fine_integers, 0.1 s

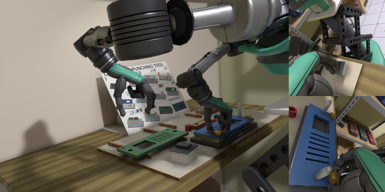R 272 27 865, 0 1 -100, -41 -91 -1, 25, tips 15 27 125, 24 67 126, 6 67 125, -10 40 64, -22 40 58. L 341 330 1002, -1 0 -100, 64 77 -1, 53, tips 15 -13 124, 24 -81 125, 6 -81 125, -10 -40 66, -21 -39 60. Base. Camera -220 815 1178, 72 -67 -18, -69 -72 -9
27248,2704,86545,-30668,6537,55,2514,1461,2675,12453,2405,6721,12581,638,6659,12544,-988,4006,6425,-2151,3955,5769,34063,32991,100198,-10734,-29471,67,5275,1502,-1306,12439,2380,-8093,12534,578,-8069,12522,-987,-4031,6581,-2148,-3861,5963,0,0,0

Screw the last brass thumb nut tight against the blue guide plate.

27273,2715,86514,-31278,2205,-66,2507,1487,2694,12490,2463,6691,12581,663,6672,12544,-995,3980,6591,-2101,3960,5841,34084,32947,100219,-10735,-29474,64,5279,1498,-1360,12429,2362,-8135,12530,616,-8071,12498,-988,-4031,6536,-2094,-3862,5901,12,-24,-5
